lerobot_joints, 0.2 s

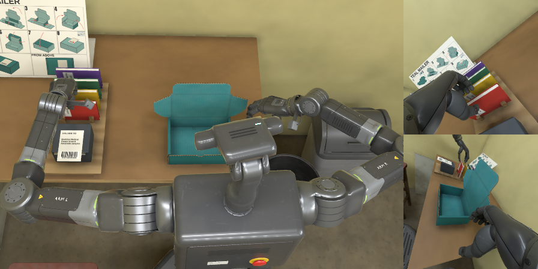R joints 58 61 -74 110 91 -43 -14, 407 -162 953, -9 18 -98, 57 82 10, 72, tips 15 3 125, 21 90 126, 4 90 126, -13 91 122, -27 91 109. L joints 31 68 -36 89 62 -41 13, 530 455 953, 18 -1 -98, -98 6 -18, 35, tips 15 -21 124, 21 -72 126, 4 -72 126, -13 -72 121, -28 -74 109. Torso joints 375. Base. Camera -437 170 2420, 48 -8 -87, -7 -100 5
{"right_j1.pos": 58.3, "right_j2.pos": 61.4, "right_j3.pos": -73.8, "right_j4.pos": 110.5, "right_j5.pos": 91.0, "right_j6.pos": -43.1, "right_j7.pos": -13.7, "right_grip.pos": 75, "right_thumb_x.pos": 14.8, "right_thumb_y.pos": 3.0, "right_thumb_z.pos": 124.6, "right_index_x.pos": 21.1, "right_index_y.pos": 90.5, "right_index_z.pos": 125.5, "right_middle_x.pos": 4.0, "right_middle_y.pos": 90.3, "right_middle_z.pos": 125.8, "right_ring_x.pos": -12.7, "right_ring_y.pos": 91.0, "right_ring_z.pos": 121.8, "right_little_x.pos": -26.9, "right_little_y.pos": 91.0, "right_little_z.pos": 108.5, "left_j1.pos": 31.1, "left_j2.pos": 67.7, "left_j3.pos": -35.7, "left_j4.pos": 89.1, "left_j5.pos": 61.5, "left_j6.pos": -40.6, "left_j7.pos": 13.0, "left_grip.pos": 37, "left_thumb_x.pos": 14.6, "left_thumb_y.pos": -21.4, "left_thumb_z.pos": 124.3, "left_index_x.pos": 20.7, "left_index_y.pos": -71.8, "left_index_z.pos": 125.7, "left_middle_x.pos": 3.9, "left_middle_y.pos": -71.8, "left_middle_z.pos": 125.6, "left_ring_x.pos": -12.6, "left_ring_y.pos": -72.5, "left_ring_z.pos": 121.5, "left_little_x.pos": -27.5, "left_little_y.pos": -74.3, "left_little_z.pos": 109.1, "t1.pos": 375.3, "forward.pos": 0.0, "left.pos": 0.0, "turn_left.pos": 0.0}

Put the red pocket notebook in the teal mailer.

{"right_j1.pos": 58.3, "right_j2.pos": 61.4, "right_j3.pos": -73.8, "right_j4.pos": 110.5, "right_j5.pos": 91.0, "right_j6.pos": -43.1, "right_j7.pos": -13.7, "right_grip.pos": 75, "right_thumb_x.pos": 14.9, "right_thumb_y.pos": 3.1, "right_thumb_z.pos": 124.6, "right_index_x.pos": 21.0, "right_index_y.pos": 90.7, "right_index_z.pos": 125.5, "right_middle_x.pos": 4.0, "right_middle_y.pos": 90.5, "right_middle_z.pos": 125.8, "right_ring_x.pos": -12.6, "right_ring_y.pos": 90.6, "right_ring_z.pos": 121.8, "right_little_x.pos": -27.4, "right_little_y.pos": 92.2, "right_little_z.pos": 108.0, "left_j1.pos": 31.6, "left_j2.pos": 67.0, "left_j3.pos": -36.0, "left_j4.pos": 88.2, "left_j5.pos": 61.7, "left_j6.pos": -41.4, "left_j7.pos": 12.6, "left_grip.pos": 27, "left_thumb_x.pos": 14.6, "left_thumb_y.pos": -26.4, "left_thumb_z.pos": 124.3, "left_index_x.pos": 20.7, "left_index_y.pos": -65.8, "left_index_z.pos": 125.7, "left_middle_x.pos": 3.9, "left_middle_y.pos": -65.8, "left_middle_z.pos": 125.6, "left_ring_x.pos": -12.6, "left_ring_y.pos": -67.5, "left_ring_z.pos": 121.5, "left_little_x.pos": -27.5, "left_little_y.pos": -69.3, "left_little_z.pos": 109.1, "t1.pos": 375.3, "forward.pos": -0.2, "left.pos": 0.1, "turn_left.pos": 0.0}
